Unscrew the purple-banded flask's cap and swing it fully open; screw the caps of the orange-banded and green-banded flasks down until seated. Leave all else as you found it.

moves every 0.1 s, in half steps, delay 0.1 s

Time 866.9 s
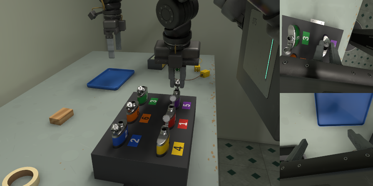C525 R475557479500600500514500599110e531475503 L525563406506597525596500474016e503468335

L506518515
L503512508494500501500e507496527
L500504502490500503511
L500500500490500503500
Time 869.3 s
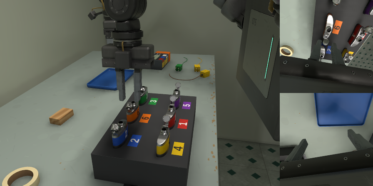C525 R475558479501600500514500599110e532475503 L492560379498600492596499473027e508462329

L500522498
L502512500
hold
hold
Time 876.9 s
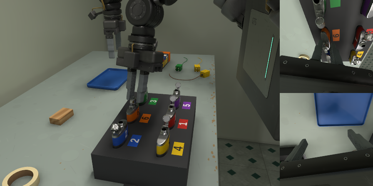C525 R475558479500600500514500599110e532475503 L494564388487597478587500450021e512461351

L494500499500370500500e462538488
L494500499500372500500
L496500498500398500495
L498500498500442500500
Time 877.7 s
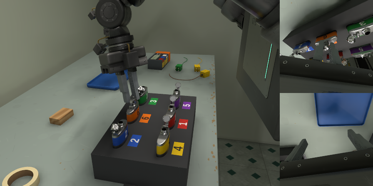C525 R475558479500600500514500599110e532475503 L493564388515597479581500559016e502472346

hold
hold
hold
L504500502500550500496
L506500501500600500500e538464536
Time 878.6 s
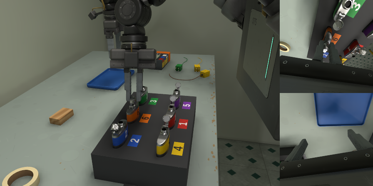C525 R475558479501600500514500599110e531475503 L494564388493597475597501476015e510465352

L506500495498628498500e525466475
L506500495498620500510
L504500498500580500500
L502500500500526498506
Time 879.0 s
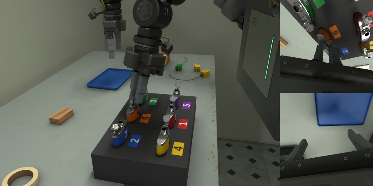C525 R475558479500600500514500599110e532475503 L495564387476596488546501411020e515458348

L498498502500458498500
L496498504500406498500e494516535
L496500504500376500500
L494502503500370500500
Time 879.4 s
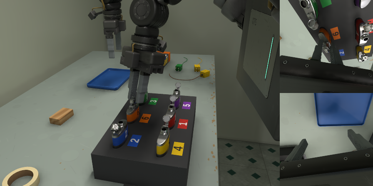C525 R475557479500600500514500599110e532475503 L495564388483597481574500432021e514459349

L494502501500372500500e469538512
L494500499500372500500
L494500499500370500500
L494500499500378500495e458540468
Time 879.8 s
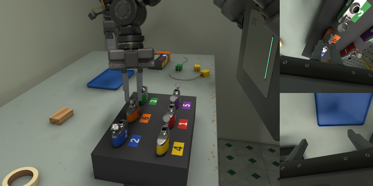C525 R475558479500600500514500599110e532475503 L494564388504597475599500515021e508466351

L496500498500420498500
L500500498500474500495
L504500500500542500500
L506500501500596500495e536468536
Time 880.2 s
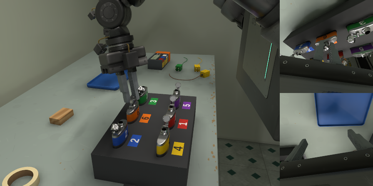C525 R475558479501600500514500599110e532475503 L493564388514597479584500555015e503471347

L508500501500624500500
L508500499500630500500
L508500497500630500500e539460506
L506500497498630500500e533460492
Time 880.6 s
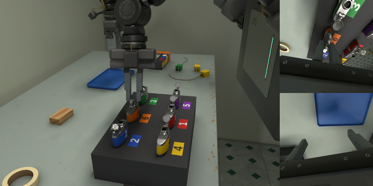C525 R475558479500600500514500599110e531475503 L494564388494597475597500476015e510465352

L506500495498630500500
L506500495498620498510e514474464
L504500496500580498500
L502500498500526498506
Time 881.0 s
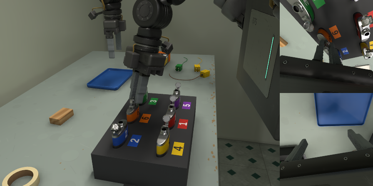C525 R475558479501600500514500599110e531475503 L495564387477597488546500411016e515458348

L498500502500458500500
L497500506500404500500e494518537
L495500507500376500500
L494500503500370500500
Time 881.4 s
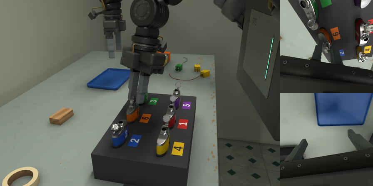C525 R475558479500600500514500599110e532475503 L495564388482597481574501432021e514459349

L494500501500372498500e469536512
L494500499500372498500
L494500499500370500500
L496500496498378500495
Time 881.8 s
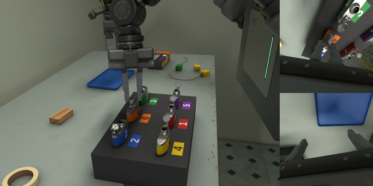C525 R475558479500600500514500599110e532475503 L493564388504597475599500515021e509466351

L496500498498420500500e475524475
L498500498500474500491
L504500502500542500500
L506500501500596500500
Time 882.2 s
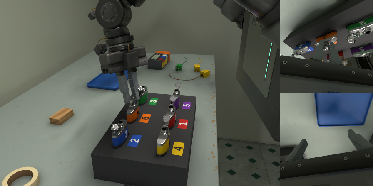C525 R475558479501600500514500599110e532475503 L493564388515597479584500555015e503471347

L506500501500624500495e546456533
L508500501500630500500
L508500499500630500500
L506500497500630498500e533462488
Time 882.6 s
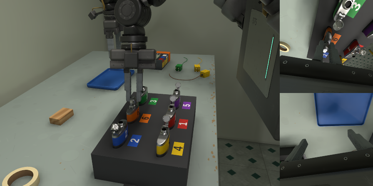C525 R475558479500600500514500599110e531475503 L494564388490597476594501465015e512462352

L506500495500630498500
L506500495500620500510
L504498498498580500500
L502498500498526498505
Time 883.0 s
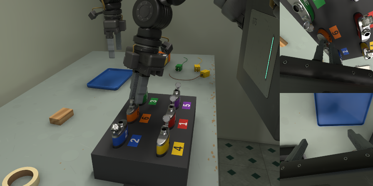C525 R475558479500600500514500599110e531475503 L495565387477597489546501411021e515458347

L498498502500458498500
L498500504500404500500e494516535
L496502504500378500500
L494502503500370500500
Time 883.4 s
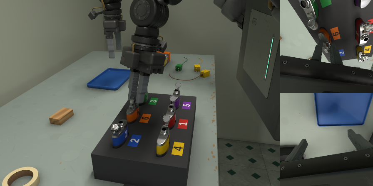C525 R475558479500600500514500599110e532475503 L495564388482597481574500432020e514459349

L494500501500370498500e469536512
L494500499500370498500
L494500499498372500500
L494500499498380500496
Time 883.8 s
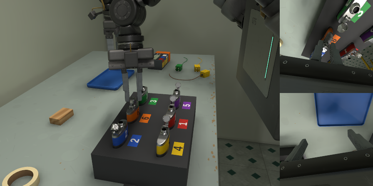C525 R475558479500600500514500599110e531475503 L494564388504597475599500515020e509465352

L496500498500420500500
L500500498500472500495e495506489
L504500500500542502500
L506500501500596502495
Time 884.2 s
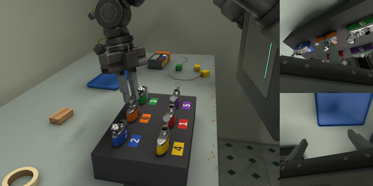C525 R475558479501600500514500599110e531475503 L493564388515597479583500556015e503471347

L508500501500626500500e544458533
L508500499500632498500e545456523
L508500497498632498500e541458507
L508500497498632500500e533464490
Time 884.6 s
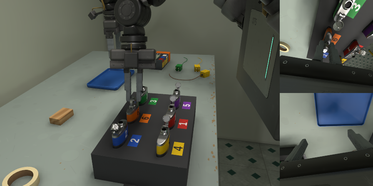C525 R475558479500600500514500599110e531475503 L494564388491597476594500466015e512462352

L506500495498630500500e525466475
L506500495500622498510
L504500496500580498500
L502500498500534498500
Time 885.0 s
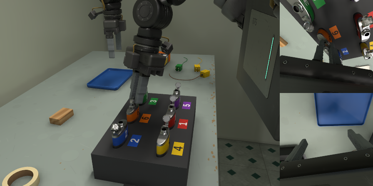C525 R475557479500600500514500599110e532475503 L495564387477597489546501411015e515458348

L500500500498508498500
hold
L500500500500498500491
L502500498500498500500
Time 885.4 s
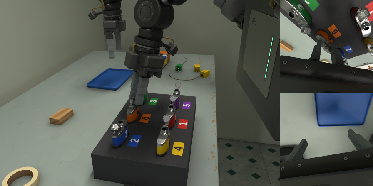C525 R475558479501600500514500599110e532475503 L495564387476597490539500408025e515457346

hold
hold
hold
L498500502500450500505e502504522
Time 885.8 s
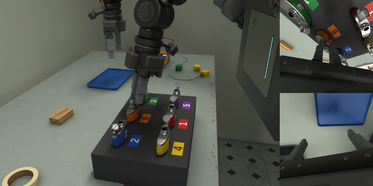C525 R475558479501600500514500599110e532475503 L495565387476597490539500408016e515457346

L496500502500402500500
L494500505500374500500
L494500505500370500500
L494500501500370500500e471536511
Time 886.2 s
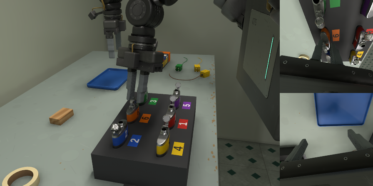C525 R475558479500600500514500599110e532475503 L494564388487597478587500450021e514460351

L494500499500372500500
L494500499500370500500
L494500499500380500495e458538468
L496500498498420500500
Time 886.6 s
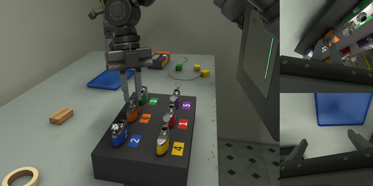C525 R475558479500600500514500599110e532475503 L493564388512597477589500545021e504470348

L500500498500472500491
L504500500500542500500
L506500501500596500495
L508500501500624500500e546458535
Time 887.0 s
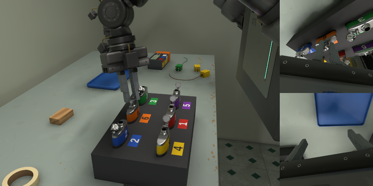C525 R475558479501600500514500599110e532475503 L493564388511597477591500541015e504470348

L508500499500630500500e545456521
L508500497500630500500e541458505
L506500497498622500510e531466492
L504500498498582498500
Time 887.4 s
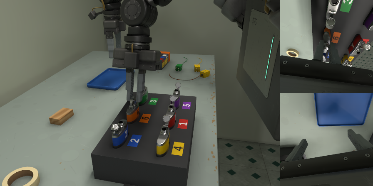C525 R475558479500600500514500599110e531475503 L494564388488597477590501456015e512462352

L502500498498530498506
L498500500500458498500
L496500502500404500500e479524514
L494500503500378500500
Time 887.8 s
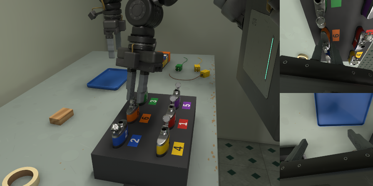C525 R475557479500600500514500599110e532475503 L494564388487597478587500451021e514460351

L494500501500372500500
L494500499500372500500e457540477
L494500497500378500495
L496500498500418500500
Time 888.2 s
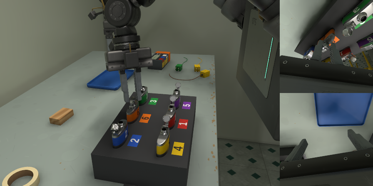C525 R475558479500600500514500599110e532475503 L493564388512597477589500545016e505469349

L500500500500472500496
L504500500500542500500e518484518
L506500501500596500495
L508500501500624500500
